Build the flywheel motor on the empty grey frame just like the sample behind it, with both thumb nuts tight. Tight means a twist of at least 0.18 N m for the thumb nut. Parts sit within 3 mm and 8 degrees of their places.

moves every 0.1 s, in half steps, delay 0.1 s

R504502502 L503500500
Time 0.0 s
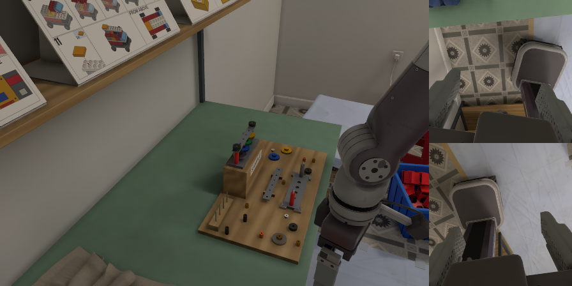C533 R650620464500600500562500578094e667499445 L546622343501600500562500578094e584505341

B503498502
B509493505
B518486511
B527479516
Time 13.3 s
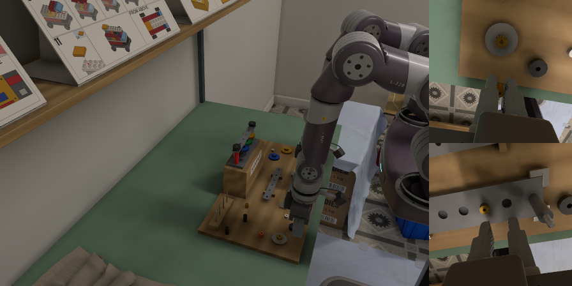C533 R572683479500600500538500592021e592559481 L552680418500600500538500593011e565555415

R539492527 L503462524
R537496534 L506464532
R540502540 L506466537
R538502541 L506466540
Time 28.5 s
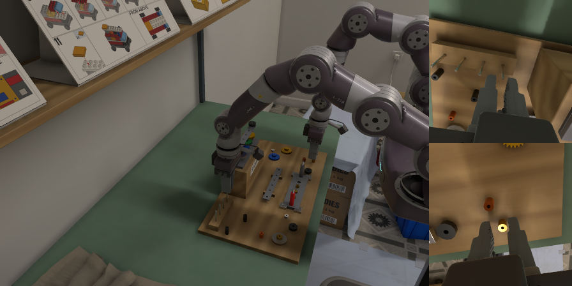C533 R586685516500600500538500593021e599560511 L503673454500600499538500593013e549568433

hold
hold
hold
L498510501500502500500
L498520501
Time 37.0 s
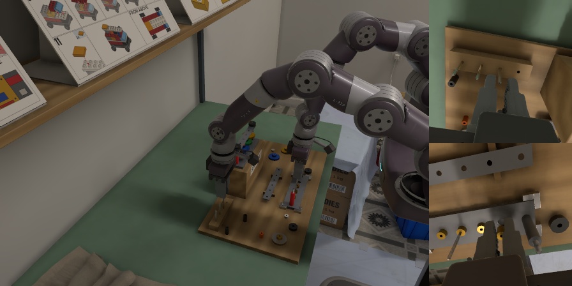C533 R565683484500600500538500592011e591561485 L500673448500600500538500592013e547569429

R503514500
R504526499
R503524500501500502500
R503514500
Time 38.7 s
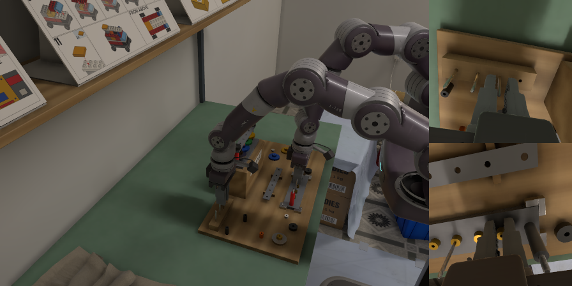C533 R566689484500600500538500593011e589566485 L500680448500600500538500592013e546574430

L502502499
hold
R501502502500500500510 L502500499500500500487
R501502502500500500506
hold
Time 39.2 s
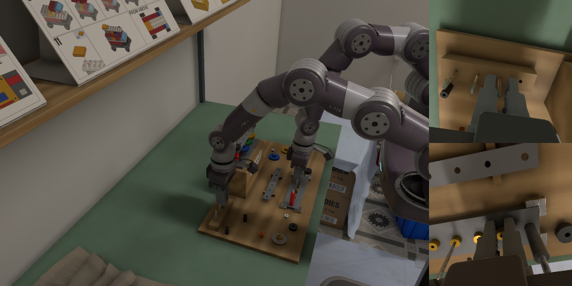C533 R566689484500600500538500593017e589566485 L500680448500600500538500592003e546575430

hold
R502498499 L501498502
R502480499 L503478500
R503456500 L506454500
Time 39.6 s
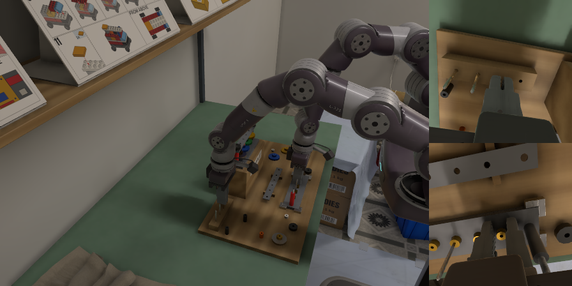C533 R566689484500600500538500593017e589566485 L500680448501600500538500592002e546574430

R502430506 L520430504
R498414515500504500504 L540420510
R490426543499514498500 L568434520
R481450572499522498500 L590456527
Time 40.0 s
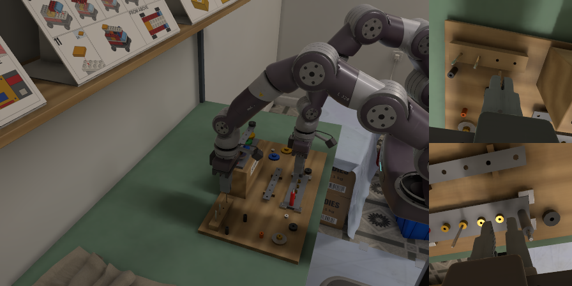C533 R565675486499600500539500592021e596555486 L504667449500600500538500592002e551563429

R472480593500526500500 L601480534
R472504599502528499500 L604492540
R473524600502530499500 L603504545
R472534599503530500500 L600510548
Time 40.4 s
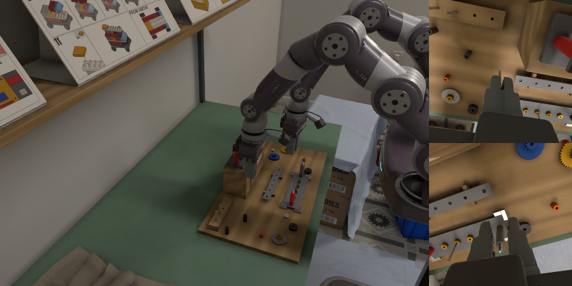C533 R560669503500600499554500584021e597553497 L524661456499600500538501592002e563551433

R474540597501528502500 L599516552
R474546595501526502500 L597520553
R477550586503524500500 L594524559
R479552577503522500500 L589528560
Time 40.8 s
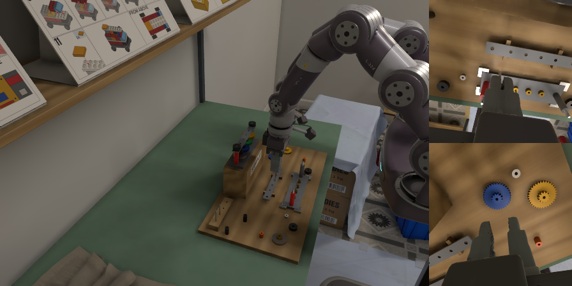C533 R554677523500600499570500571021e592563510 L544663467500600499538501592002e572548441

R485546556501518502500 L582532561
R491538535501512502500 L574534557
R498522515 L557534544
L538530528
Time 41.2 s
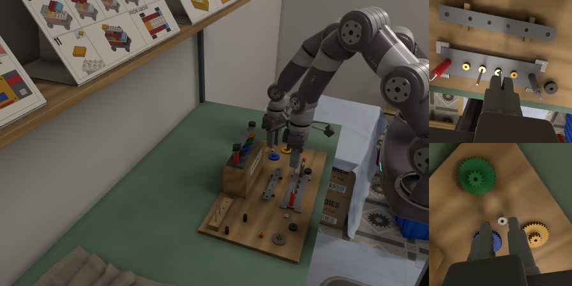C533 R551686535501600499579500561021e588574517 L560669479500600499538501592002e580552452

L519520513
L507508505
hold
hold
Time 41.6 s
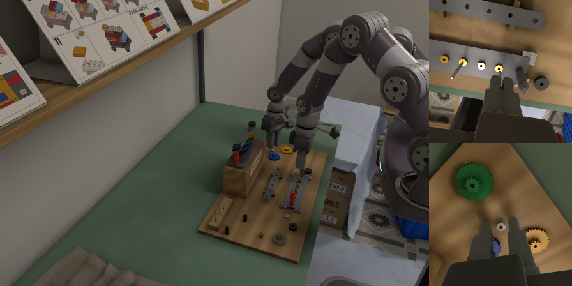C533 R551687536500600500579500561021e588574518 L565673483500600499538500592002e582555456

L500506497
L502512496
L502512496
L502512499501500502500
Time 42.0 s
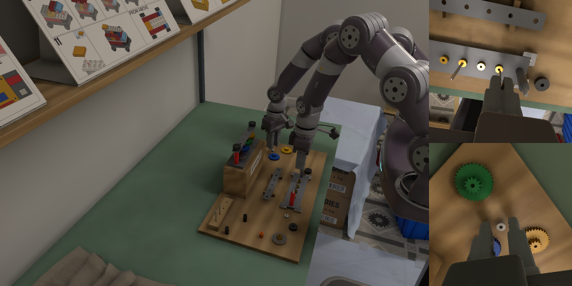C533 R551687536500600500579500561021e588574518 L565674483500600499538500592002e582556456

L502512499
L502512499
R500502500 L502510499
hold
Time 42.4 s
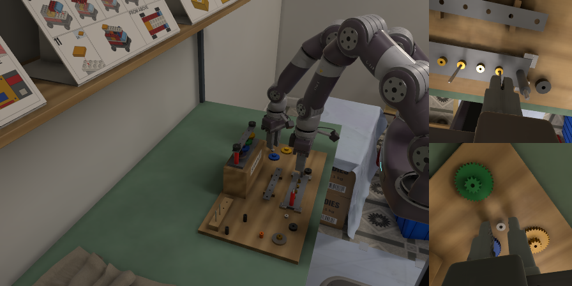C533 R551687536500600500579500561021e588574518 L565675483500600500538500592002e582557457

hold
hold
L500504497
L500500497
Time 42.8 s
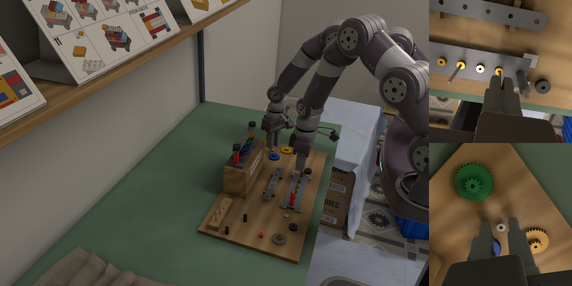C533 R551687536500600500579500561021e588575518 L565675483500600500538500592002e582557457

hold
hold
L503506497
L503510497
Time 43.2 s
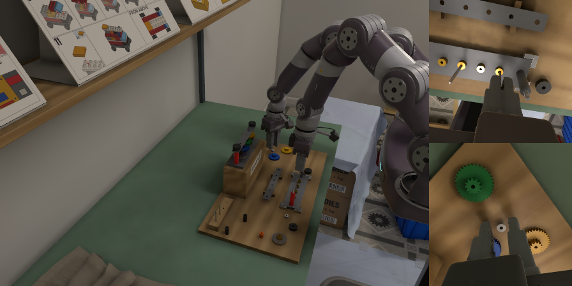C533 R551687536500600500579500561021e588575518 L565675483500600500538500592002e582556456

hold
hold
L503504497
L503500497
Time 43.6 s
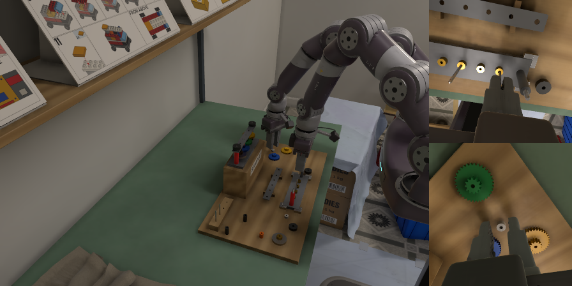C533 R551687536500600500579500561021e588575518 L565675483499600500538500592002e582557457

hold
hold
L500506497
L500510497
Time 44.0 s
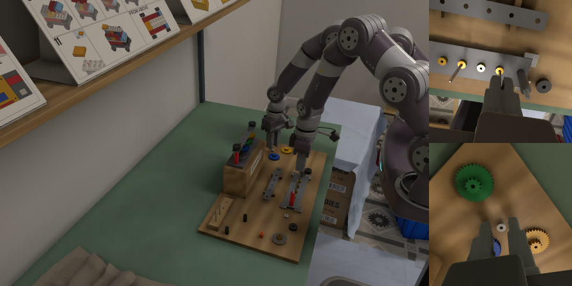C533 R551687536500600500579500561021e588575518 L565675483500600500538500592002e582556456

hold
L502504499
hold
hold
R502510499
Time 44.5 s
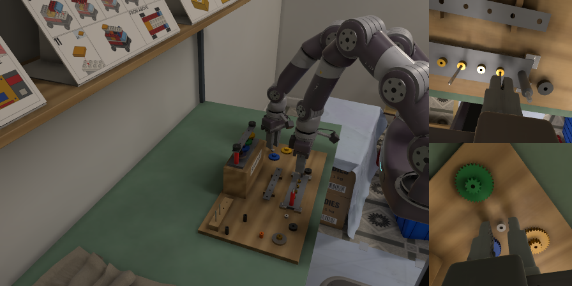C533 R551687536500600500579500561021e588575518 L565677483500600500538500592002e581557457

R499518498 L502502499
R499520498 L501510502
R500514500501500502500 L501516502
R502510499 L501514502
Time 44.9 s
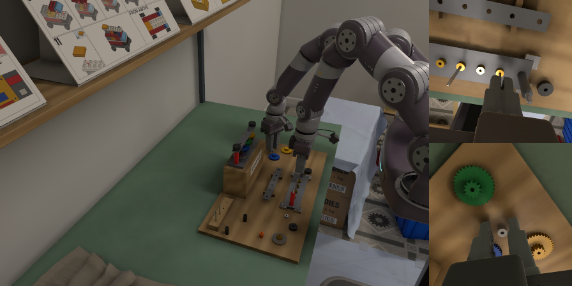C533 R550690536500600500579500561021e587577518 L565678483500600500538500592002e581558457

R503508497 L500508500
hold
hold
hold
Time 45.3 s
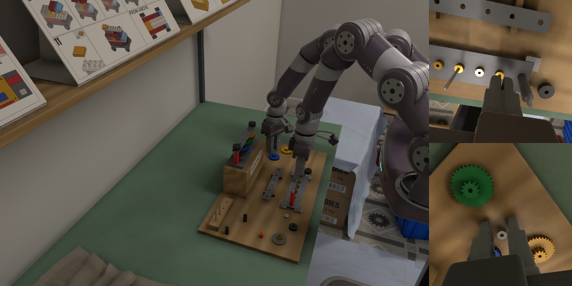C533 R551691536500600500579500561021e587578518 L565679483500600500538500592002e581559458

R500500500500500500479 L502504499500500500511
hold
hold
hold
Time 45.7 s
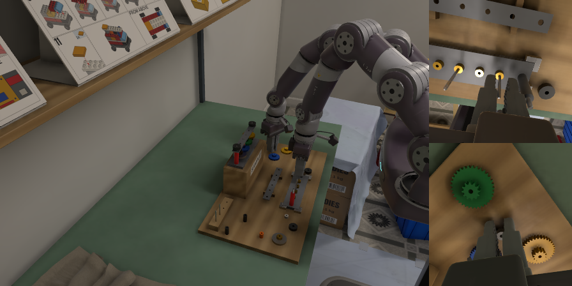C533 R551691536500600500579500561011e587578518 L565679483500600500538500592013e581559458

R502492496 L500488497
R504474489500498500500 L499468496
R506456471500492500500 L486456478
R509448444500486500500 L465460448
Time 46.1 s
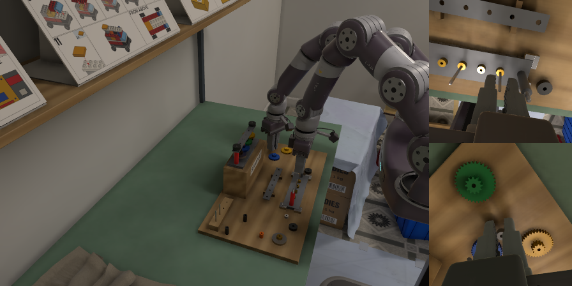C533 R551687534500600500578500562011e588576517 L565675482500600500538500592013e581557457

R511452421500482500500 L444470427
R513462409499480498500 L432482419
R515470402499478498500 L426490418
R517476400499478498500 L423492424
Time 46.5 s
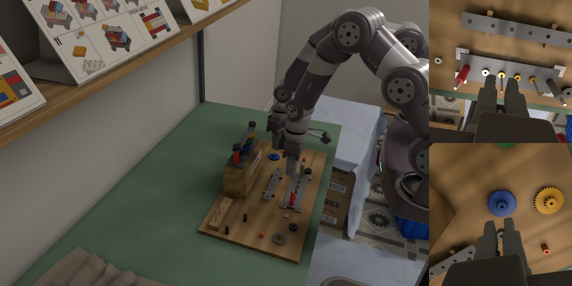C533 R553678518500600501569500572011e590565508 L553669468501600500538499592013e576550446

R515480399499478498500 L418496428
R515484399499476498500 L412498433
R515486399499476498500 L408502440
R515488399497476500500 L404504445
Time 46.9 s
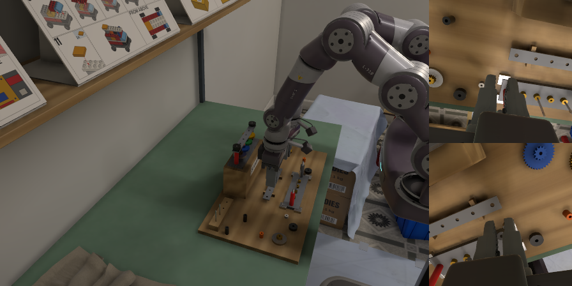C533 R556673497500600501556499583011e592558495 L535668453501600501538499592013e566551435

R517490400497478500500 L403506452
R513492406499480498500 L398508459
R513496420499482498500 L397512468
R510498441499486498500 L400514476
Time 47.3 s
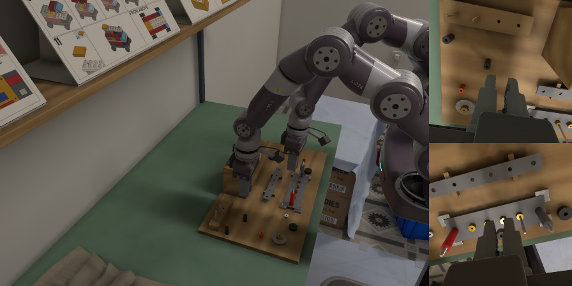C533 R559671478500600501543499590011e595555482 L514669444501600500538499592013e555557428

R508500464497492500500 L416518486
R504500483498496501500 L441522493
L466518498
L486510499
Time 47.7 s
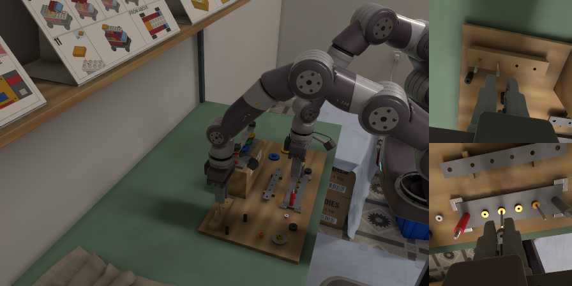C533 R559671471500600500538500593011e596555477 L498672441501600500538500592013e547568425

hold
hold
hold
R503512500
R506522500
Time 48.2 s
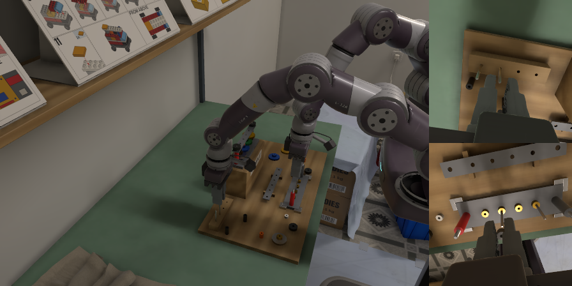C533 R559671471500600500538500593011e596555477 L497673441500600500538500592013e546570425

R504520499
R504514499
R503512500501500502500
R503512500
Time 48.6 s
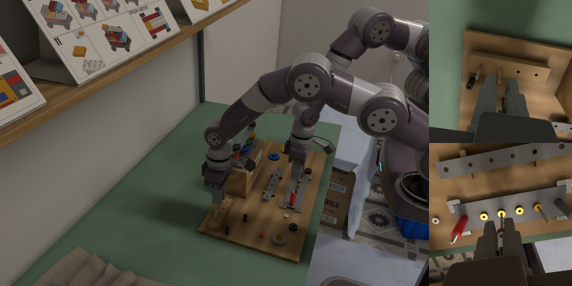C533 R560674471500600500538500593011e594557477 L497673441500600500538500592013e546570425

R502508499
hold
hold
R501502502
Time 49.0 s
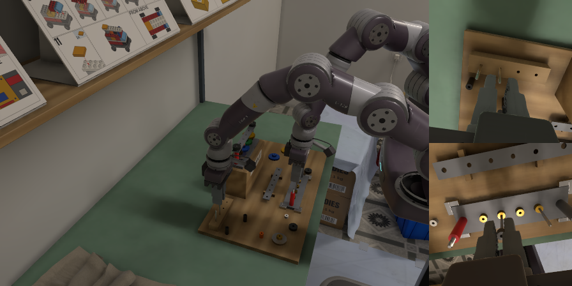C533 R560676471499600501538499593011e594558476 L497673441500600500538500592013e546570425

R501506502 L503502500
R503522500 L503510500
R502540499 L500520500
R502552499 L500530500
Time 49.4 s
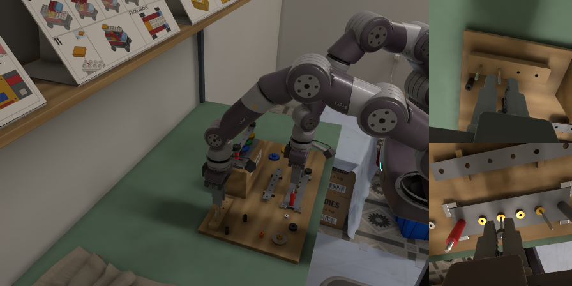C533 R560679471499600501538499593011e593559476 L497674441500600500538500592013e546570425

R502550499 L502536499
R500532500 L503526500
R501514502 L501512502
hold
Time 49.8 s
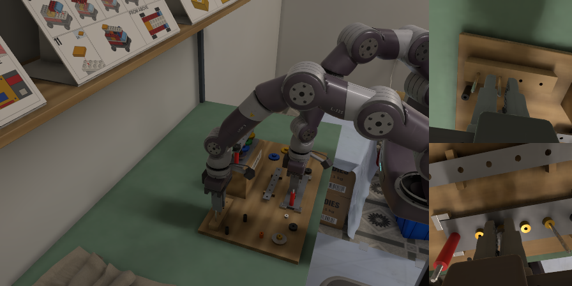C533 R560687471499600501538499593011e589567476 L497680441501600500538500592013e544575426

L502502499
L502502499
R503504500500500500510 L503502500500500500487
R503502500500500500506
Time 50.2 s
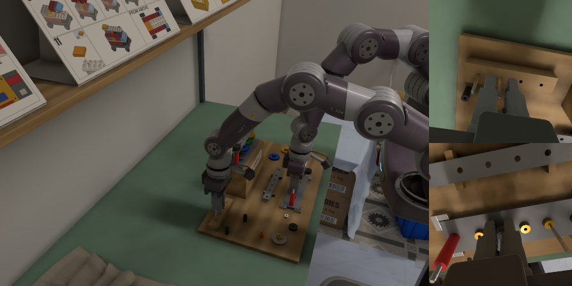C533 R560687471499600501538500593011e589567476 L497680441500600500538500592013e544575426

hold
hold
R502490499 L502488499
R502472499 L502466499
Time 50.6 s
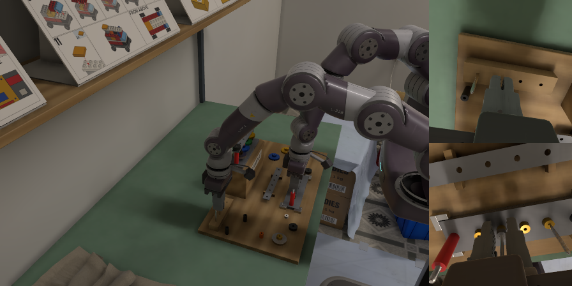C533 R560687471499600501538500593017e589567476 L497680442500600500538500592002e544575426

R504446502 L512442505
R508424509 L530426516
R518424530 L552428529
R534444558 L574448539
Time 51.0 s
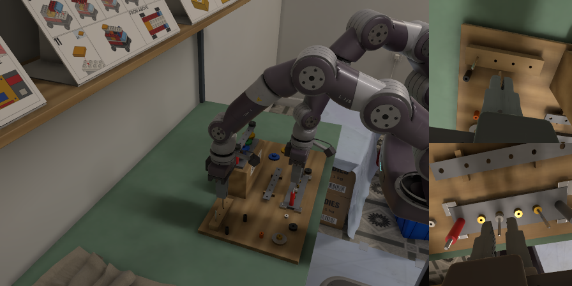C533 R561674472499600501538500593017e594558477 L501667444500600500538500592002e548566426

R544468578499500498504 L590470546
R548488588 L597486551
R545504594502500499500 L599496552
R542514596 L599506552
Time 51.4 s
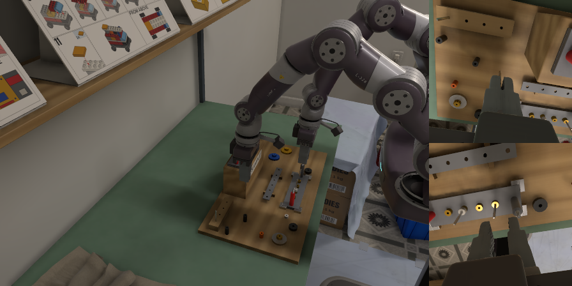C533 R570668488499600499538501593021e601549487 L519661453499600500538501592002e559554430

R536524596 L597512551
R529534594 L597516551
R522546587 L597520551
R515556575502500499500 L596526549
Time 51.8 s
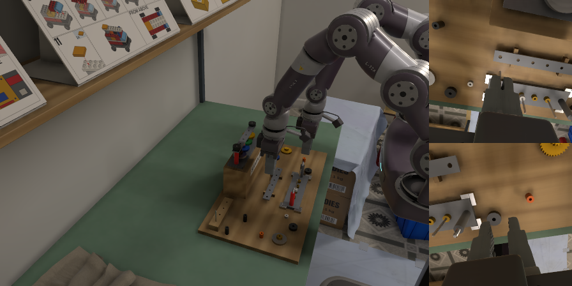C533 R576672505499600499538501593021e602551499 L537663463499600499538501592002e569550438

R508558554 L592530547
R504550531 L588532546
R502534514 L574534536
L551532525
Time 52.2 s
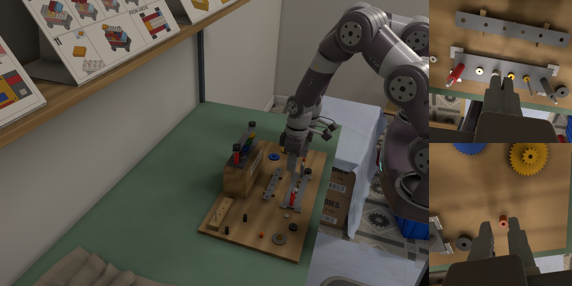C533 R577684517500600499538501593021e598560509 L558669474500600499538501592002e577551447

L530524513
R500502500 L512514505
hold
hold
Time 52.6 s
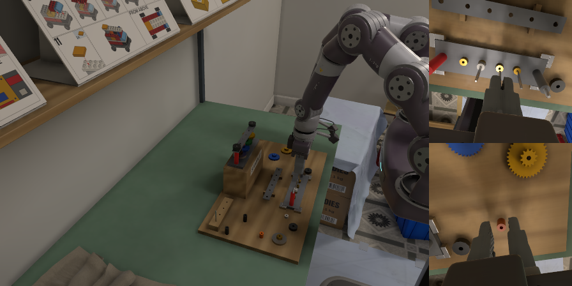C533 R577685518500600500538500593021e597561510 L563673476500600500538500592002e580554452

R502502499
L502504499
L503508497
L503512497
L502512499
